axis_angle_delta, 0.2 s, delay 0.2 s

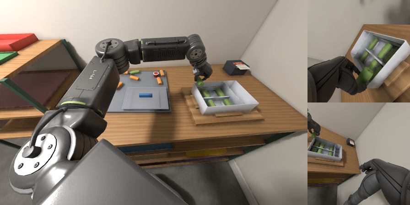R 399 -317 389, 0 0 -100, 100 0 0, 81, tips 13 -10 103, 18 89 104, 3 90 105, -11 90 102, -24 88 86. L 628 83 147, 21 17 -96, -60 80 1, 13, tips 13 -22 104, 13 -57 105, 6 -38 53, -8 -35 47, -18 -35 43. Base. Head 33 48. Camera 119 42 472, 56 36 -75, 54 -84 0

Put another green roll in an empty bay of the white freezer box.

right position: 0.0 -0.1 0.0
left position: 5.9 -9.1 -0.6; rotation: -0.15 -0.99 -0.01 0.6; gripper: 0.0; thumb: 0.1 -1.3 -0.3; index: 0.1 1.2 -0.3; middle: 0.0 0.0 0.0; ring: 0.0 0.0 0.0; little: 0.0 0.0 0.0
base: 0.0 0.0 0.0
